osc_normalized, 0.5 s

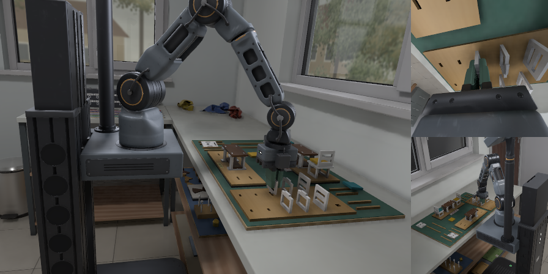R 415 -223 56, 0 0 -100, 100 0 0, 5. Base. Camera 49 -905 372, 23 94 -26, 97 -22 6

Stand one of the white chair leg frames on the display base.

[-0.092, 0.481, 0.347, 0.000, 0.000, 0.000, 1.00, 0.000, 0.000, 0.000]
